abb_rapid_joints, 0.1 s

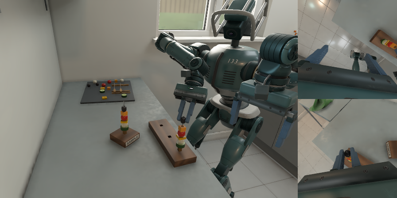R joints 113 -3 -105 81 -106 55 68, 543 162 169, 62 33 -71, 47 -88 0, 19. L joints 122 50 -106 70 -74 105 -161, 512 381 232, 0 0 -100, 0 -100 0, 110. Torso joints 275. Base. Camera 989 547 508, -55 -72 -42, -80 59 3
T_ROB_R: MoveAbsJ [112.7,-3.0,-104.6,80.8,-106.1,55.0,67.8], vmax, fine, tool0;
T_ROB_R: g_MoveTo 18.9;
T_ROB_L: MoveAbsJ [121.9,50.5,-106.2,70.2,-74.2,105.0,-161.1], vmax, fine, tool0;
T_ROB_L: g_MoveTo 110.0;
Set_torso [274.7];
Set_base [0.0,0.0,0.0];

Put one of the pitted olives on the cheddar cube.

T_ROB_R: MoveAbsJ [111.5,-3.2,-105.6,81.3,-108.0,54.2,69.4], vmax, fine, tool0;
T_ROB_R: g_MoveTo 34.9;
Set_base [-0.1,0.0,0.0];
